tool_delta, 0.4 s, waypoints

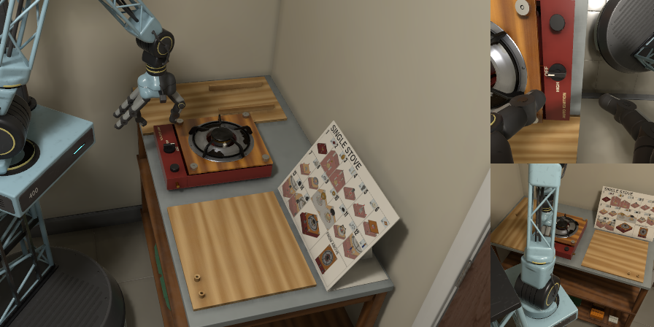R -192 1053 1404, 1 100 0, -96 1 -27, 70, tips 0 -47 175, 30 125 156, 0 46 177, -30 124 158. Base. Camera 1247, 5 65 75, 100 -8 0

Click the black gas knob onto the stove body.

R500506487500500500501t500500500i500500500m500499500r500502498 B500500500
